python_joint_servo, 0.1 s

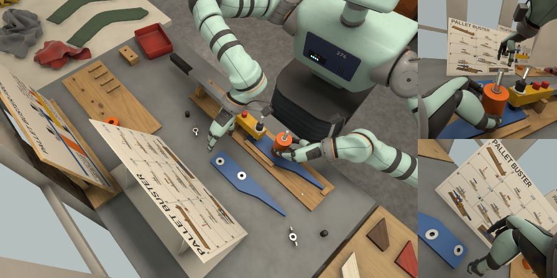R joints 120 49 -87 97 -135 92 -125, 604 -56 973, 1 -1 -100, 100 -9 1, 46, tips 13 0 104, 13 79 106, 6 37 62. L joints 50 68 -34 136 67 -49 106, 465 72 920, -7 -82 -57, -100 9 -1, 26, tips 12 -13 104, 12 -65 105, 5 -37 58. Torso joints 141. Base. Camera 898 191 1669, -35 -35 -87, -69 73 -1
right.servo_j([2.099, 0.864, -1.511, 1.689, -2.349, 1.603, -2.187])
right.gripper.move(0.046)
right.move_thumb(0.013, 0.000, 0.104)
right.move_index(0.013, 0.079, 0.106)
right.move_middle(0.006, 0.037, 0.062)
left.servo_j([0.866, 1.195, -0.587, 2.369, 1.175, -0.856, 1.853])
left.gripper.move(0.026)
left.move_thumb(0.012, -0.013, 0.104)
left.move_index(0.012, -0.065, 0.105)
left.move_middle(0.005, -0.037, 0.058)
torso.move(0.141)
base.move(0.000, 0.000, 0.000)

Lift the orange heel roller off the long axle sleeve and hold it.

right.move_thumb(0.012, -0.001, 0.104)
right.move_index(0.013, 0.079, 0.105)
left.servo_j([0.898, 1.212, -0.579, 2.376, 1.212, -0.871, 1.871])
left.gripper.move(0.011)
left.move_thumb(0.013, -0.026, 0.102)
left.move_index(0.014, -0.052, 0.104)
left.move_middle(0.005, -0.037, 0.056)
